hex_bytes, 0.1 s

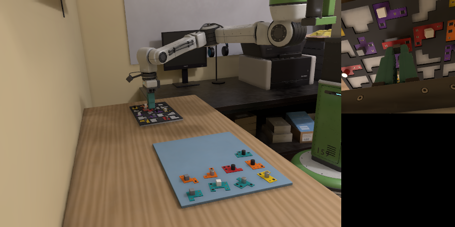R -111 359 1218, -1 100 0, -29 0 96, 11. Base. Camera 404, -2 32 95, 100 6 0

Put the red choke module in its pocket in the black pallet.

7F7803839800800800ED3800800800
